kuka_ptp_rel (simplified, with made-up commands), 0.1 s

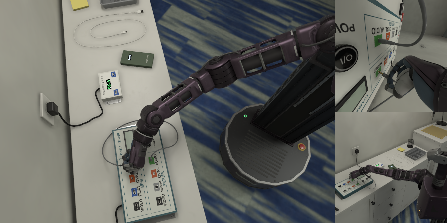R joints 38 45 -16 46 88 -33 -117, 632 -498 863, 64 -51 -57, 63 78 1, 0, tips 15 31 90, 17 44 92, 5 38 54, -8 36 48, -18 34 44. Torso joints 663. Camera 681 -296 1681, -33 -21 -92, -54 84 0

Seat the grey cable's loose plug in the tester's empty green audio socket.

PTP_REL {A1 -0.71, A2 0.36, A3 -0.14, A4 1.21, A5 -0.40, A6 0.32, A7 1.18}
